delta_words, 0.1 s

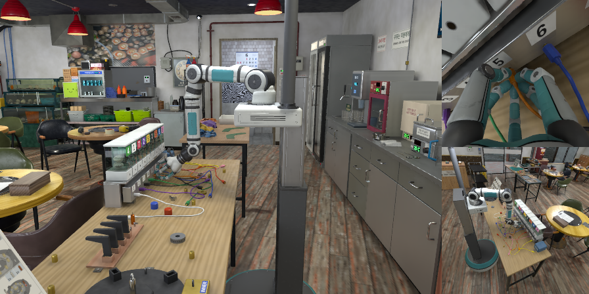R -349 551 1842, -80 60 6, 60 80 -4, 14, tips 0 -25 147, 13 -6 144, 7 7 142, -7 7 142, -12 -6 143. Base. Camera 1418, 0 21 98, 100 1 0

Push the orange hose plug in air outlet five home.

R right 0 tipaway 0 close 14i484508489m490489491r511490490l515508489 B500500500
